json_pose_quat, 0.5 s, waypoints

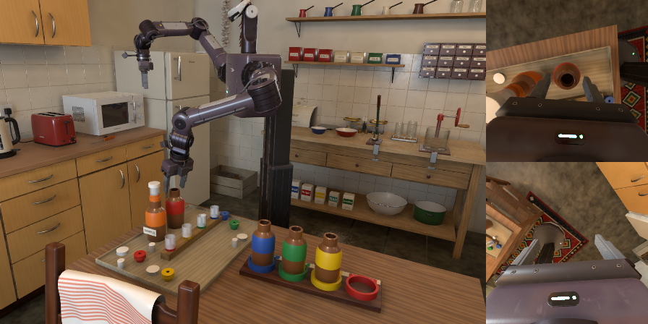R 488 -338 494, 0 0 -100, 0 -100 0, 110. L 444 277 167, 13 -26 -96, -89 -45 0, 64. Base. Camera 613 1502 646, -33 -90 -29, -94 33 3
{"right": {"position": [0.488, -0.338, 0.494], "rotation": [0.000, -1.000, 0.000, 0.001], "gripper": 0.110}, "left": {"position": [0.444, 0.277, 0.167], "rotation": [0.079, 0.841, -0.520, 0.124], "gripper": 0.064}, "base": [0.000, 0.000, 0.000]}

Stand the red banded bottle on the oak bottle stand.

{"right": {"position": [0.488, -0.338, 0.495], "rotation": [0.000, -1.000, 0.000, 0.000]}, "left": {"position": [0.444, 0.277, 0.145], "rotation": [0.079, 0.841, -0.520, 0.123], "gripper": 0.032}}
